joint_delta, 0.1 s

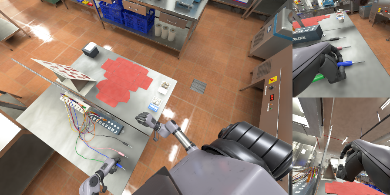R joints -33 -3 106 137 -45 -118, 333 -34 175, 73 63 -28, 44 -10 89, 8, tips 15 30 108, 22 63 109, 5 43 74, -11 40 66, -27 38 60. L joints -35 27 110 65 -65 -47, 156 257 -5, -36 -23 -91, -65 76 6, 3, tips 16 -33 108, 22 -58 110, 5 -43 74, -11 -40 66, -27 -38 59. Torso joints 577. Base. Head -34 69. Camera 206 -31 861, 30 -20 -93, -57 -82 0

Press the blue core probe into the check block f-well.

R500500501500500500501t500500500i500500500m500500500r500501500l500501499 L501498498500500498498t502481489i498518486m500500497r500500497l500500498 B500500500
